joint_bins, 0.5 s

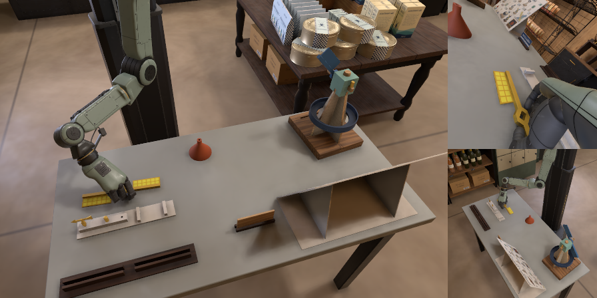R joints 59 3 87 37 -87 -85, 389 -274 -1, 0 0 -100, 91 43 0, 27, tips 22 24 129, 22 88 130, 8 53 90, -13 48 79. Torso joints 715. Camera 1079 -274 876, -58 35 -74, 51 86 0

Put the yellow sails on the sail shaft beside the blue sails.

128 128 128 128 128 128 39 128 133 128 129 121 128 128 128 128 128 128 128 128
